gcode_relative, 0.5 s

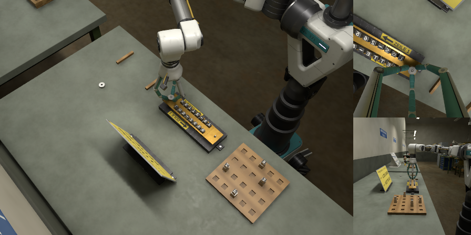R 490 -225 53, 0 0 -100, 18 -98 0, 20, tips 0 -16 199, 14 9 199, -15 8 199. Base. Camera 878 383 1090, -29 -43 -85, -83 56 0

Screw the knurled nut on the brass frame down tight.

G91 G1 X0.0 Y0.0 Z0.0 A0.0 B0.0 C0.0 S25.7
M100 (thumb) 0.0 -14.3 4.2
M100 (index) 16.6 8.3 4.8
M100 (middle) -15.6 10.6 4.9
